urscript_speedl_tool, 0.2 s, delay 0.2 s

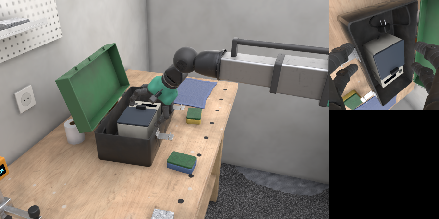R -64 479 842, -49 82 30, -76 -57 32, 89, tips 18 -53 147, 18 53 147, -18 53 147, -18 -52 147. Camera 691, -1 49 87, 100 1 0

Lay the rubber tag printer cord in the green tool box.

speedl(in_tool([-0.002, -0.050, -0.109, -0.30, 0.06, 0.07]), a=5)
rq_move(74)
set_thumb([0.000, 0.000, 0.000])
set_index([0.000, 0.000, 0.000])
set_middle([0.000, 0.000, 0.000])
set_ring([0.000, 0.000, 0.000])
